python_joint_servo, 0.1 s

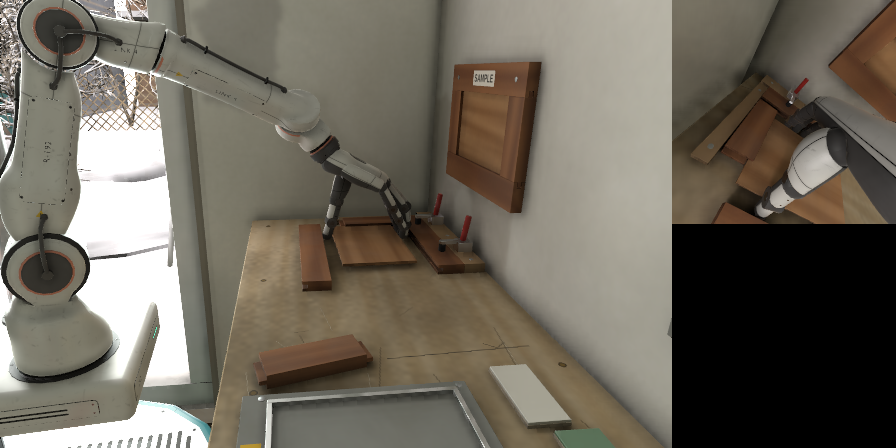R joints -19 6 109 -39 37 35, 643 157 20, 4 -1 -100, 99 -9 4, 136, tips 22 -15 175, 29 149 177, 5 150 178, -18 147 173, -39 142 149. Torso joints 194. Camera 382 -781 356, 19 93 -32, 98 -20 0
arm.servo_j([-0.327, 0.096, 1.906, -0.678, 0.648, 0.611])
arm.gripper.move(0.136)
arm.move_thumb(0.022, -0.015, 0.175)
arm.move_index(0.029, 0.149, 0.177)
arm.move_middle(0.005, 0.150, 0.178)
arm.move_ring(-0.018, 0.147, 0.173)
arm.move_little(-0.039, 0.142, 0.149)
torso.move(0.194)

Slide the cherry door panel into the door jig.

arm.servo_j([-0.297, 0.051, 1.964, -0.700, 0.582, 0.645])
arm.move_thumb(0.021, -0.015, 0.176)
arm.move_middle(0.005, 0.149, 0.178)
arm.move_ring(-0.018, 0.149, 0.173)
arm.move_little(-0.039, 0.144, 0.148)
